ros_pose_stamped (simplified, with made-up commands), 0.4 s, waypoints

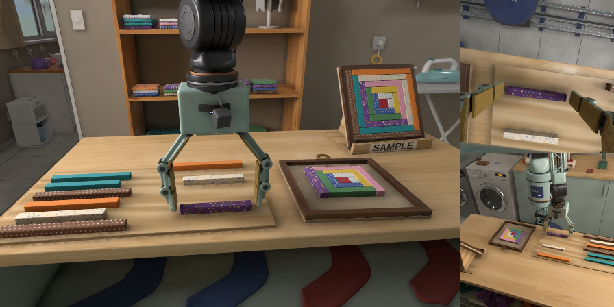R 631 326 33, 0 0 -100, -1 100 0, 160. Base. Camera 105 340 371, 91 -7 -40, -8 -100 0
pose: {position: {x: 0.6309, y: 0.3263, z: 0.0331}, orientation: {x: 0.003, y: -1.000, z: 0.000, w: 0.001}}
gripper: {position: 0.1596}
base: {forward: 0.0000, left: 0.0000, turn_left: 0.000}

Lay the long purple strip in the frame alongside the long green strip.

pose: {position: {x: 0.6310, y: 0.3264, z: 0.0215}, orientation: {x: 0.003, y: -1.000, z: 0.000, w: 0.000}}
base: {forward: 0.0000, left: 0.0001, turn_left: 0.000}
